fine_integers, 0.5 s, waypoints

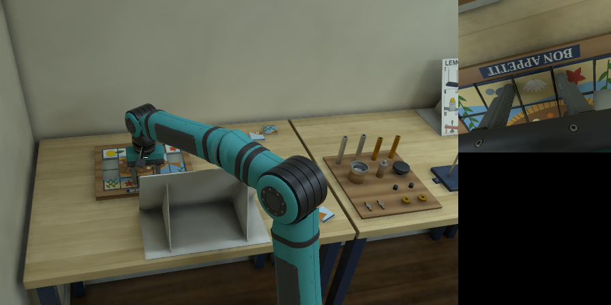R 579 444 32, 0 0 -100, -17 99 0, 61. Base. Camera -539 313 1010, 79 -9 -61, -6 -100 7
57944,44444,3194,-2712,31288,-44,6070,0,0,0

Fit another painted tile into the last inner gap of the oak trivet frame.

59003,39634,6187,-2178,31345,-64,6470,-2,-7,-1
